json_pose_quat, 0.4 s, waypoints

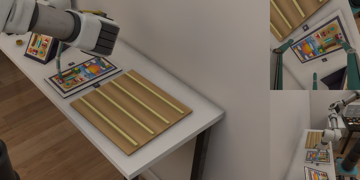R 461 180 50, 23 1 -97, -54 83 -12, 175, tips 0 -96 200, 84 48 199, -83 48 200. Base. Camera -70 -912 925, 45 62 -65, 81 -59 0
{"arm": {"position": [0.461, 0.180, 0.050], "rotation": [0.111, -0.288, 0.951, -0.027], "gripper": 0.175, "thumb": [0.000, -0.096, 0.200], "index": [0.084, 0.048, 0.199], "middle": [-0.083, 0.048, 0.200]}, "base": [0.000, 0.000, 0.000]}

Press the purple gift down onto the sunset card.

{"arm": {"position": [0.456, 0.178, 0.057], "index": [0.083, 0.048, 0.200], "middle": [-0.084, 0.048, 0.199]}}
